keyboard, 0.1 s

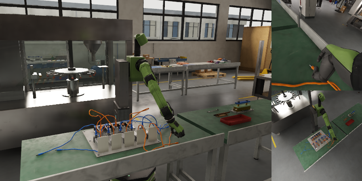R 313 714 1484, -1 94 33, 83 19 -52, 9, tips 17 30 106, 18 64 108, 7 43 75, -10 40 66. Base. Camera 1629, 0 24 97, 100 -1 0

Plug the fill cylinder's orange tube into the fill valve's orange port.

> a3 f8 s3 e4
